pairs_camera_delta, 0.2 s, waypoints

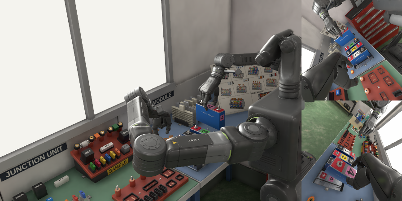R 279 27 1499, 7 91 42, -79 31 -53, 19, tips 14 24 124, 15 72 125, 6 45 63, -10 43 56, -22 41 51. L 48 137 1313, 8 91 42, -71 35 -61, 24, tips 15 -19 124, 15 -74 126, 6 -43 74, -10 -40 66, -22 -39 59. Base. Camera 1724, -8 -91 -41

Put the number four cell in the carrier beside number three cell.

R: position x=+10 y=+42 z=+12 rotation rx=-0.9 ry=-5.7 rz=-3.0 grip=-15 thumb thumb_x=+6 thumb_y=+42 thumb_z=-19 index index_x=+8 index_y=-44 index_z=-21 ring ring_x=+0 ring_y=+0 ring_z=-1 little little_x=+0 little_y=+0 little_z=+0 | L: position x=+0 y=+1 z=+0 grip=+1 thumb thumb_x=+0 thumb_y=+1 thumb_z=+0 index index_x=+0 index_y=+0 index_z=+0 middle middle_x=+0 middle_y=+0 middle_z=+0 ring ring_x=+0 ring_y=+0 ring_z=+0 little little_x=+0 little_y=+0 little_z=+0 | base forward=+0 left=+0 turn_left=+0.0
